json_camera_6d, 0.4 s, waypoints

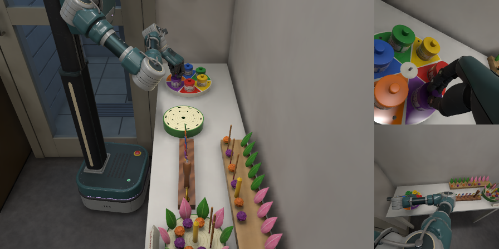R -53 -242 1471, -1 77 64, 95 22 -24, 6, tips 14 36 125, 24 55 125, 6 59 125, -10 42 56, -22 42 51. Base. Camera 841, 2 -77 -64
{"arm": {"position": [-0.053, -0.242, 1.471], "rotation": [0.323, -0.606, 0.727, 0.946, 0.215, -0.241], "gripper": 0.006, "thumb": [0.014, 0.036, 0.125], "index": [0.024, 0.055, 0.125], "middle": [0.006, 0.059, 0.125], "ring": [-0.010, 0.042, 0.056], "little": [-0.022, 0.042, 0.051]}, "base": [0.000, 0.000, 0.000]}

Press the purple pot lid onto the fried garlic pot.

{"arm": {"position": [-0.053, -0.244, 1.468], "rotation": [0.323, -0.606, 0.727, 0.946, 0.223, -0.235], "gripper": 0.005, "thumb": [0.015, 0.036, 0.124], "index": [0.024, 0.055, 0.125], "middle": [0.007, 0.060, 0.125], "ring": [-0.010, 0.043, 0.056], "little": [-0.021, 0.042, 0.051]}, "base": [0.000, -0.001, 0.000]}
